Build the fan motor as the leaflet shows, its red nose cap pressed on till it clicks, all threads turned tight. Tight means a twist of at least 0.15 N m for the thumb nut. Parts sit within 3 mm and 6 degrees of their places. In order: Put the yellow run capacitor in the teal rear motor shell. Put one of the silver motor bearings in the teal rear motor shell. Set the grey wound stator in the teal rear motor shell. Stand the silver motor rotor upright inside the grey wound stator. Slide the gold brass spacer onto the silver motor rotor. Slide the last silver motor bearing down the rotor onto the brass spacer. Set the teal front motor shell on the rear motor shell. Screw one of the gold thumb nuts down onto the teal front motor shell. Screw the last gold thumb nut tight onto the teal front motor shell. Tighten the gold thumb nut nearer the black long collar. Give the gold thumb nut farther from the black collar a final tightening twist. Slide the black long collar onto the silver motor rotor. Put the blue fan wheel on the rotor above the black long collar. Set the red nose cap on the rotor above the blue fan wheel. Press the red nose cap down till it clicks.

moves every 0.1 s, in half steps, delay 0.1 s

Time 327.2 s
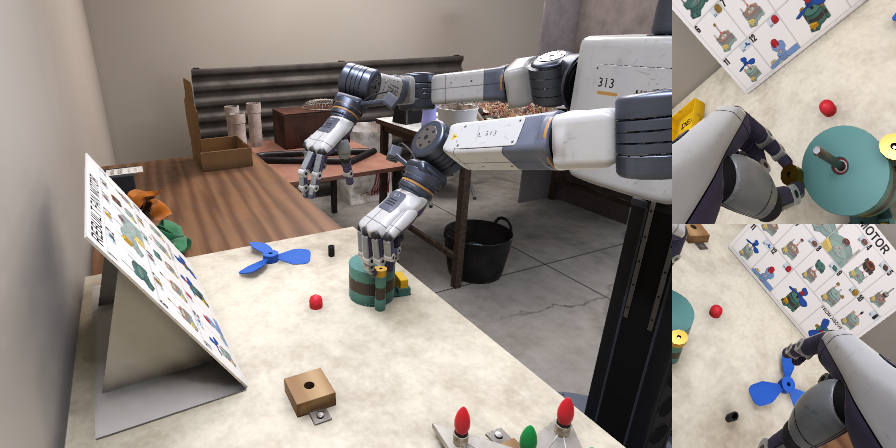C522 R495572488500600499428499431096t515490624i523604625m507605626r490540566l479538559e552537576 L517591434500600499591500542008t516470624i515439626m506456570r491460563l479460556e590525379

L502500499500586500500m500500497r499500497l500500498e533498453
L502500499501584502500
Re500498500 L502500499502578499500t499486496m500500497r500499497l500499498e519490476
L502500499502564499500t499490497i502512496m500500498
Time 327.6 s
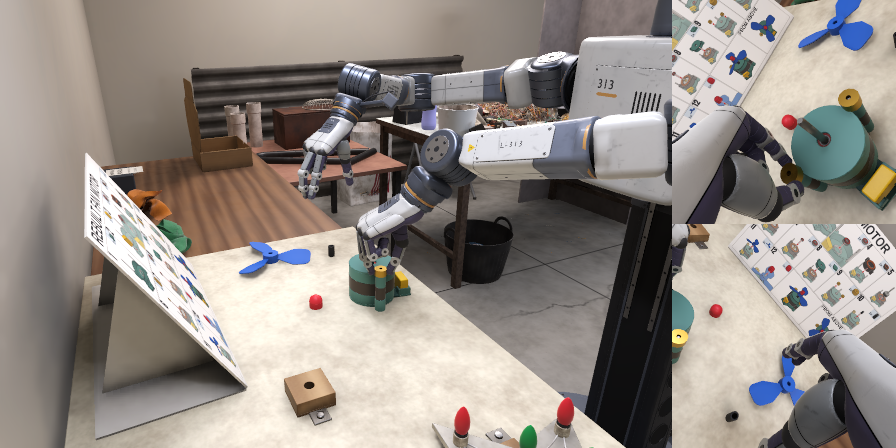C522 R495572488500600499428499431096t515489624i523604625m507605626r490540566l479538559e552537576 L517591434500600499598500481007t516469624i515438626m507456567r490460559l479460554e596524370

L500500497500518500500t500497499i501505499m500500501r500500501l501500500e502488499
L502502499502472499500t500501500i500499500l500501501
L502500499502440499500t500503500i500497500
L502500499500424500500t500505500i499496499
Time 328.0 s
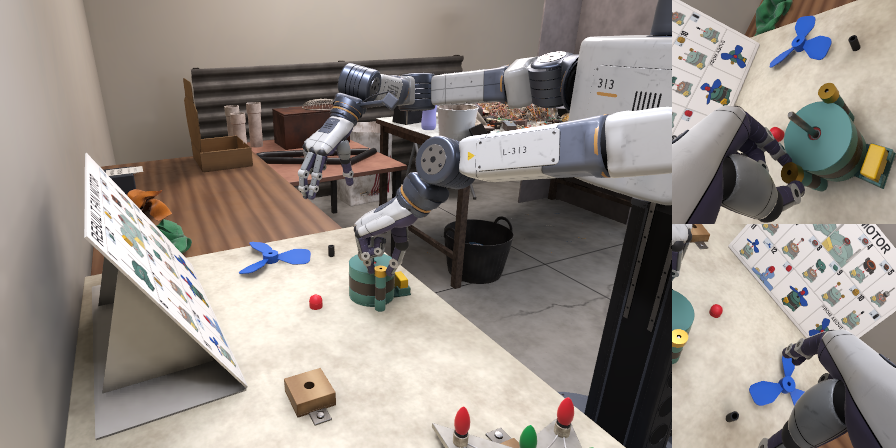C522 R495572488500600499428499431096t515490624i523604625m507605626r490540566l479538559e552537576 L517591434500600500593500464009t517470624i515437626m507456567r490460559l479460553e597522369

L500500500498416501500t500504500
L498500501500416500500t500501500e465500551
L497500503500414500500t499499500i500498500m500500502r500500502l500500502
L498500501498414501500t499499500i500499500r500501503l501502503
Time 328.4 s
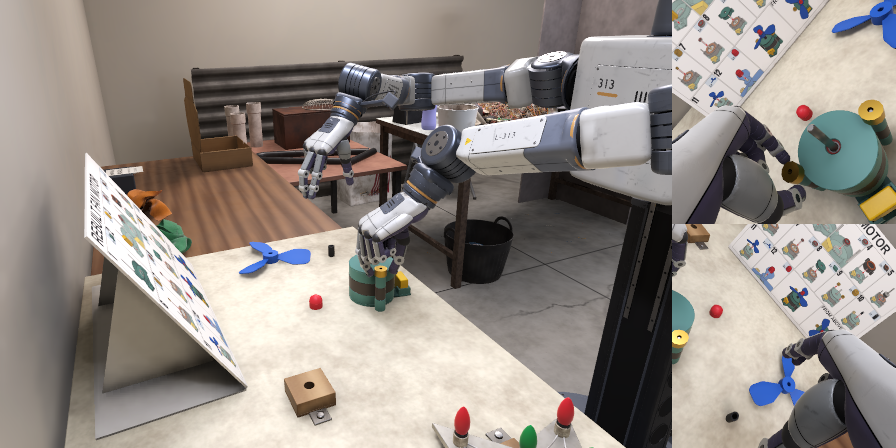C522 R495572487500600499428499431096t515490624i523604625m507605626r490540566l479538559e552537576 L517592433501600500598499522015t516474624i515433625m507456567r490460559l478460553e592521376

L501502502498414501500t499500500m500500502e464506571
L500500500500416500500t499496500i500505500m499501506r500500505l500500504
L498498501499438498500
L500500503499464498500t500501500i500505500
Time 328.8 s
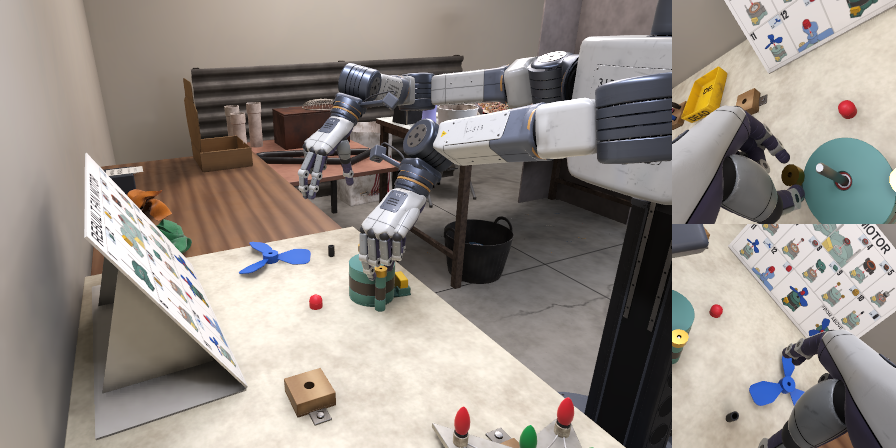C522 R495572488500600500428499431096t515489624i523604625m507605626r490540566l479538559e552537576 L517591433499600500566500575014t515473624i515433625m507457571r490461563l479462557e585523389

L500500500500488500500i501506500m500499501
L502502499500508500500i501505500
L500500500499528498500t500499500i500502500
L501500502499546498500t501493499i501505498m500500499r500500499
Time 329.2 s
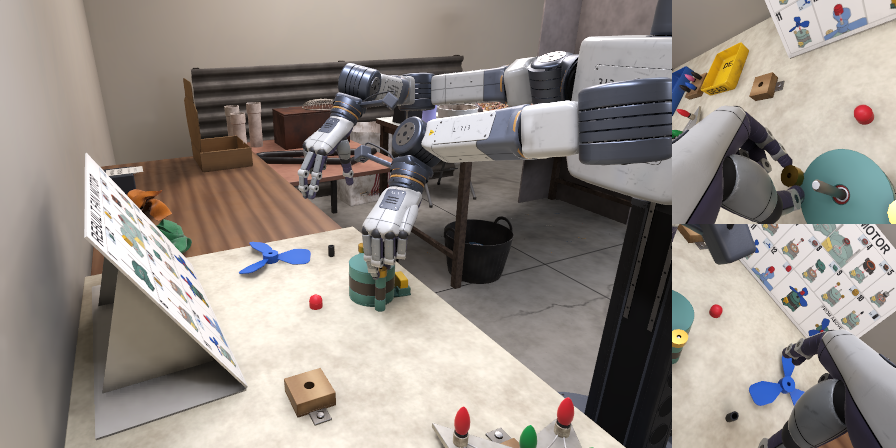C522 R495572488500600499428499431096t515490624i523604625m507605626r490540566l479538559e552537576 L517591433500600500556500583012t515474624i516439626m506456574r490460566l478461559e584524392

L501502502502564499500t501488497i501511496m500500497r500500497l501500498e522482449
L500502500502578499500t501486496i502514495
L500500500502586499500m500500497r500500497l501499497
L502500499500588500500t500487497i502515495m500500497r500500497e537496436
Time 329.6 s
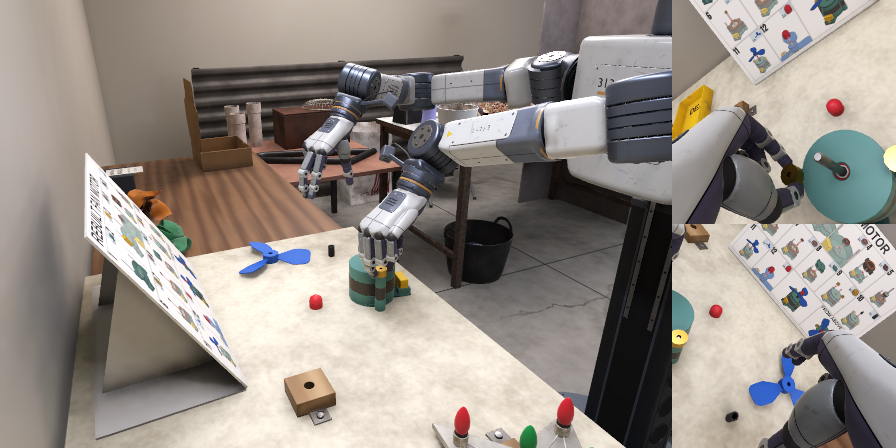C522 R495572488500600499428499431096t515490624i523604625m507605626r490540566l479538559e552537576 L517592434501600499586500551008t516471624i515440625m506456572r490460564l479461558e588521383

L503500500503586500500m500500497r500500497l501500498
L503500500502586499500m500500497r500500497l500500498
L502500499502580499500e522496470
L502500499503572500500t499489497m500500497r500499497l500500498e513488484
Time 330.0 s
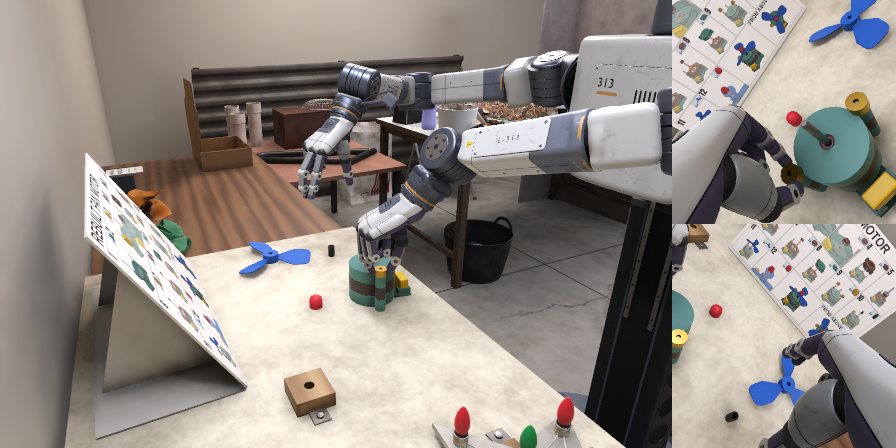C522 R495572488500600499428499431096t515490624i523604625m507605626r490540566l479538559e552537576 L517592434501600499599499489007t516470624i515439626m506456569r490460560l479460555e595521371

L502500499501556502500t500493498i502509497m500500499r500500499
Lt500499500i500502500m500500501r500500501l500500501
L502496499502504499500t500502500i500498500
L501486502t499504500i500497500
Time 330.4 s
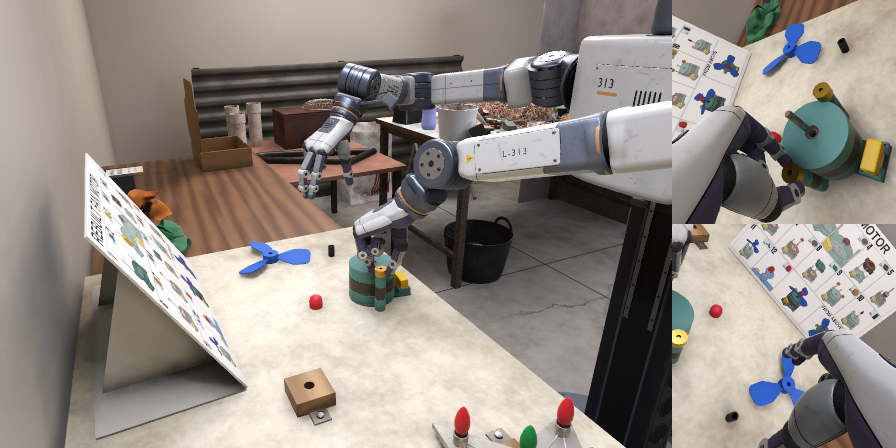C522 R495572488500600499428499431096t515490624i523604625m507605626r490540566l479538559e552537576 L517591433499600499588500452008t517470624i515438626m506456567r491460559l479460553e597520369

L501480502502486499500t499504500i500497499
L500486500500460500500t500501500e498510501
L500496500499438498500t499500500i499497500m500500502r500500502l500500502e494532505
L500502500500422500500t499500500i500498500m500501504
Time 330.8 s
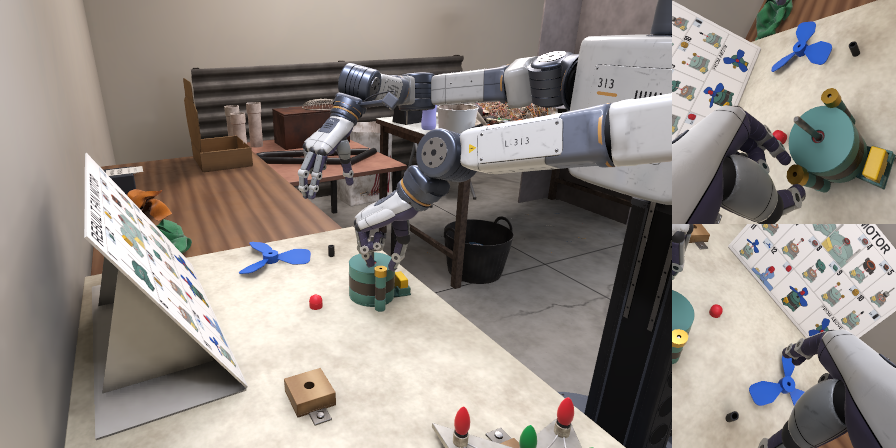C522 R495572488500600499428499431096t515489624i523604625m507605626r490540566l479538559e552537576 L517588434500600500593500464014t516473624i515434625m506456568r490460560l478460555e597520368

L497500500498414501500i500499500r500500502
L498500501498414501500m500501503r500500502l500500502
L498500501500412500500m500500502r500500502e463500558
L500500500500412500500r500500502l500500502
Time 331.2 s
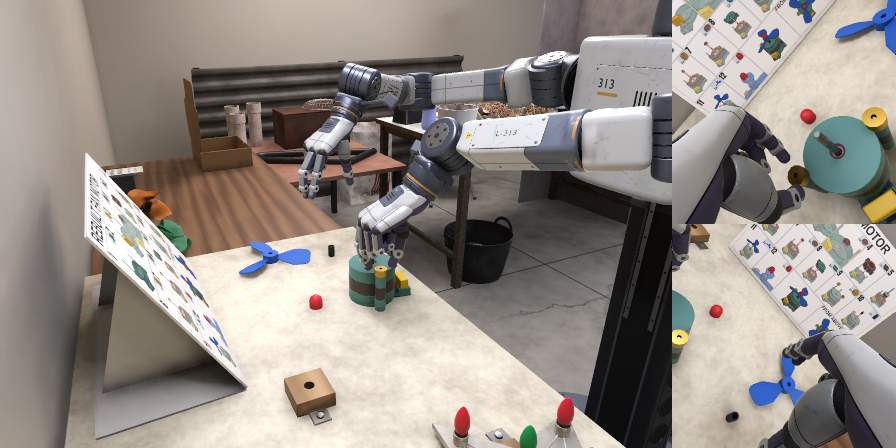C522 R495572488500600499428499431096t515490624i523604625m507605626r490540566l479538559e552537576 L517588433500600500597500522014t515473624i515432625m506457572r490460563l478460557e593524375

L500500500499416498500m500499501r500500502
L501500502499444498500r500500502l501501501
Lm500500501l501501501
hold
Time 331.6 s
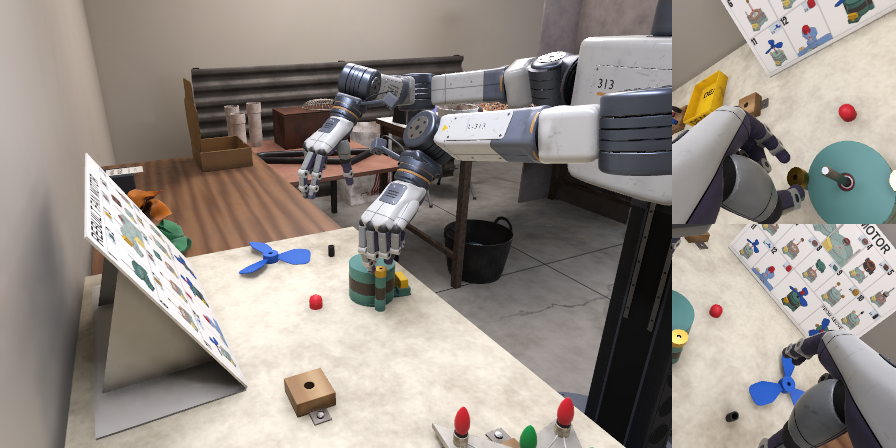C522 R495572488500600499428499431096t515490624i523604625m507605626r490540566l479538559e552537576 L517588434500600500571500571014t515473624i515432625m506456574r490460565l478460559e586525387

hold
hold
Lt500504501i500496501m499500503
Lt499515502i501484502m499499518
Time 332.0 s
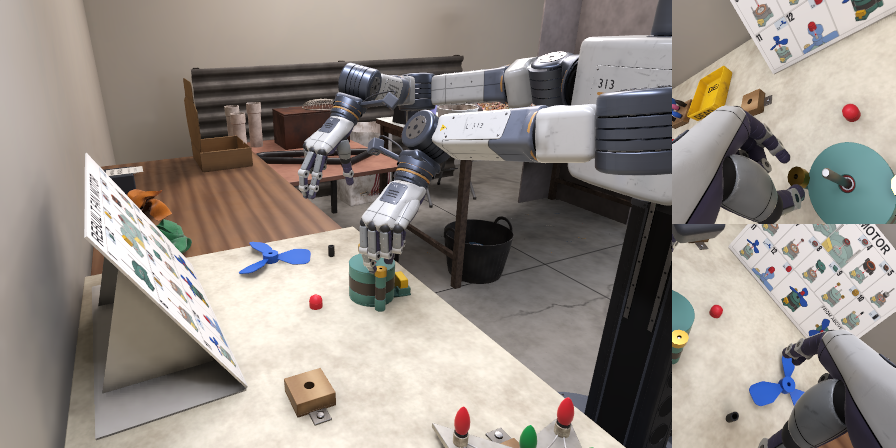C522 R495572488500600499428499431096t515489624i523604625m507605626r490540566l479538559e552537576 L517588433500600500570500572014t515473624i515432625m507457574r491460566l479461560e586525387

Lt500528501i504473501m498480540
Lt500532498i504471498m499450544
Lt500524497i506479497m501441529
Li505489497m502461509
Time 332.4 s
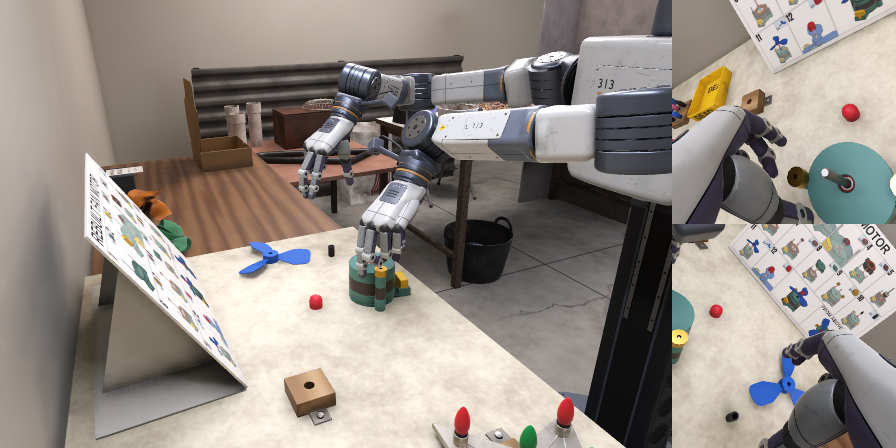C522 R495572488500600499428499431096t515489624i523604625m507605626r490540566l479538559e552537576 L517588434500600500570500572064t515500626i518405627m504437616r491460566l479461560e586525387

Li504496499m502481501
hold
Lm500497500
R500502497499500498500 Lt500489501i500510501m500507499
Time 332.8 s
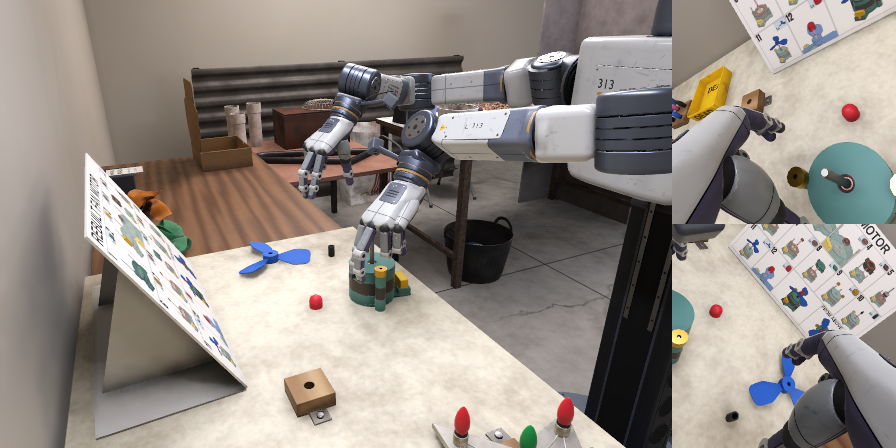C522 R495572488500600499428499431096t515490624i523604625m507605626r490540566l479538559e552537576 L517588434500600500570500572096t515512623i524394624m507394626r491460566l479461560e586525387

R503510485489502491500 Lt500484501i500512501m500512499
R506518474480502483500 Lt500486501i500513500m500512500
R508524467476502478500 Lt500488500i500511500m500513500
R508526467475504477500 Lt500487500i500512500m500513500
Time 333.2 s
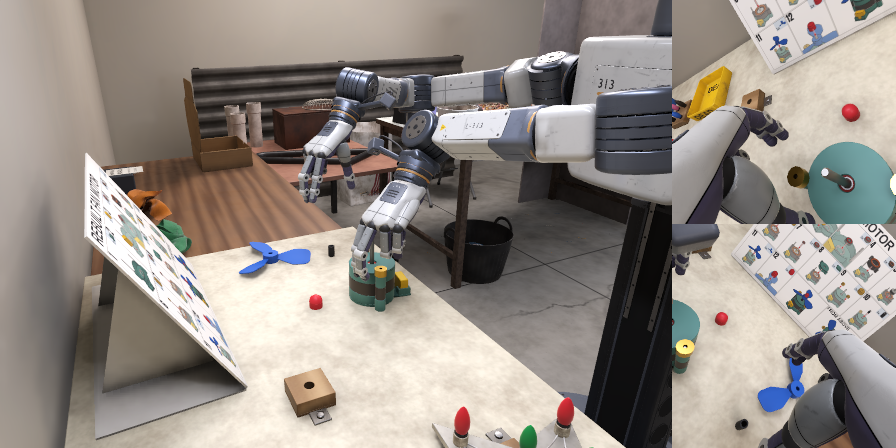C522 R496574484506599492427499431096t515489624i523604625m507605626r490540566l479538559e552539576 L517588434500600500570500572077t515498624i524407625m506405625r491460566l479461560e586525387

R510526465473504475500 Lt500487500i500512500m500512500
R508524467475504477500 Lt500489500i500512500m500512500
R508524467473502478500 Lt500490500i500512500m500512500
R508526467473502478500 Lt500495500i500503500m500508500
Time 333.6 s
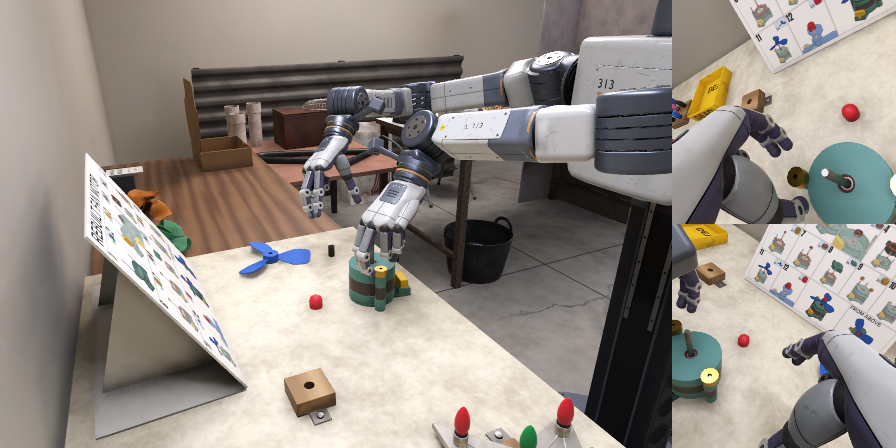C522 R499579476523594473425499434096t515490624i523604625m507605626r490540566l479538559e552544574 L517588434500600500570500572046t515483624i524422625m506421625r491460566l479461560e586525387

R508526467475504477500 Li500502500m500501500
R508526467476504478500 Lt500497500i500504500m500504500
R509526468476502478500 Li500503500m500502500
R508524469475502480500 Lt501491498i499505499m500506499r500499498l500499498
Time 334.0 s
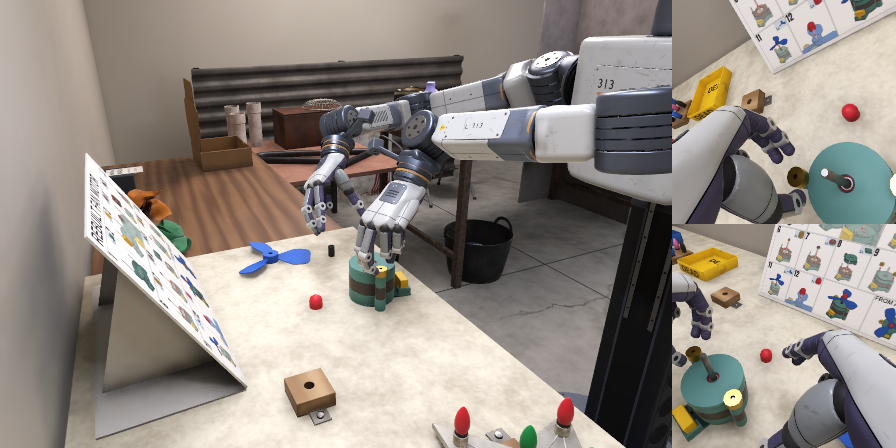C522 R501584468536582456424499435096t515490624i523604625m507605626r490540566l479538559e552550571 L517588434500600500570500572034t515477625i524429625m506428625r491460566l479461560e586525387

R509524468476504481500 Lt501497500i500502500m500501500r499500500l500499500
R511524470479504481500 Lt501493498i500504499m500503499r499500499l500500499
R515522469483502483500 Lt500503501i500499501m500499501r500500501l500501501
R518520466485500486500
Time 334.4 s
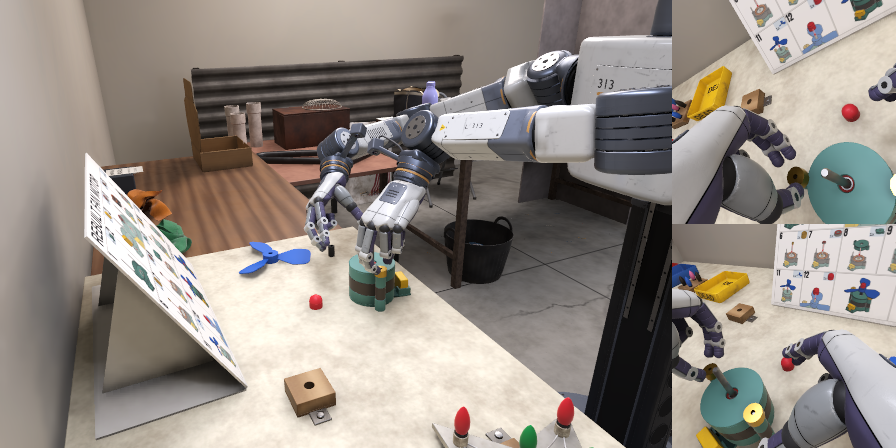C522 R503589461546567442422499437096t515490624i523604625m507605626r490540566l479538559e553558568 L517588434500600500570500572023t516471624i523433625m506432625r490460565l479460559e586525387

R522518465
R527518464
R527514467
R524514469e498502491
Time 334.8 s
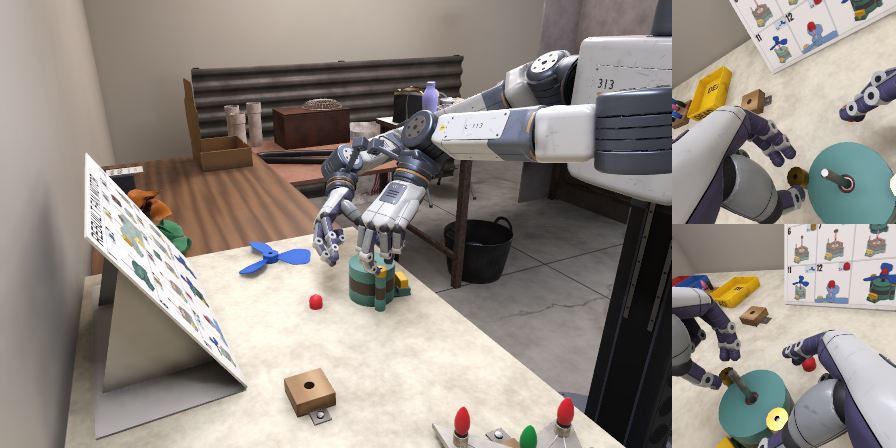C522 R508592453550560438422500437096t515490624i523604625m507605626r490540566l479538559e553563564 L517588434500600500570500572028t515474625i523431626m506432626r490460566l479461559e586525387

R517514477
R514512483
R512510487 L500502500
R509510489
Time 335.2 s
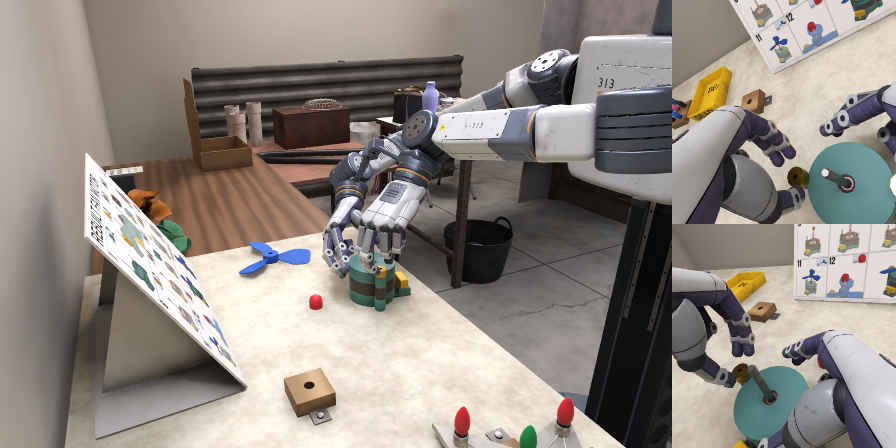C522 R512595448550560438422500437096t515490624i523604625m507605626r490540566l479538559e552563562 L517588434500600500570500572028t515474625i523431626m506432626r490460566l479461559e586525387

R505506493
hold
hold
Rt500502500i500499500r500500501
